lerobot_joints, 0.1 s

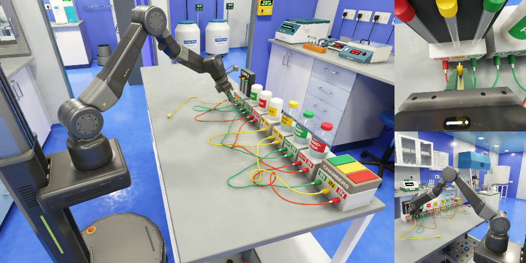R joints -18 56 65 -23 36 45, 775 118 47, 46 -9 -88, -19 -98 0, 13. Torso joints 469. Base. Camera 125 -812 547, 37 77 -53, 90 -44 -2
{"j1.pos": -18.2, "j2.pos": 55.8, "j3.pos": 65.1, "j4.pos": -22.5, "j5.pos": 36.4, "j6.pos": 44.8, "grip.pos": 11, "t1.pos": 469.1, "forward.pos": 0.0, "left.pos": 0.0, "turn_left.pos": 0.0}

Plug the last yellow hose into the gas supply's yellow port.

{"j1.pos": -17.9, "j2.pos": 56.9, "j3.pos": 64.1, "j4.pos": -22.5, "j5.pos": 36.2, "j6.pos": 44.5, "grip.pos": 0, "t1.pos": 469.2, "forward.pos": 0.1, "left.pos": -0.1, "turn_left.pos": 0.0}
